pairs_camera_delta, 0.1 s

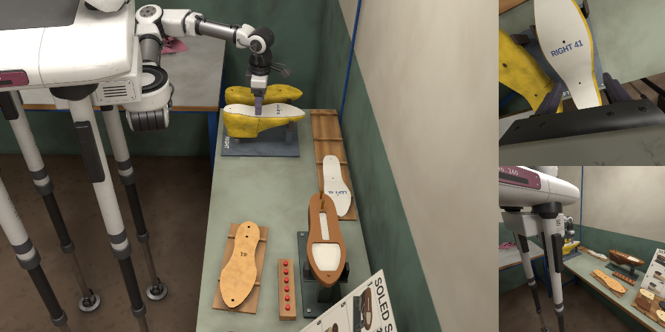R 34 -203 1514, 0 74 67, -12 67 -74, 75. Base. Camera 1041, 0 -74 -67

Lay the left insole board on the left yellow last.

position x=+32 y=+10 z=-20 rotation rx=+0.0 ry=+12.6 rz=+11.4 | base forward=+0 left=+0 turn_left=+0.0
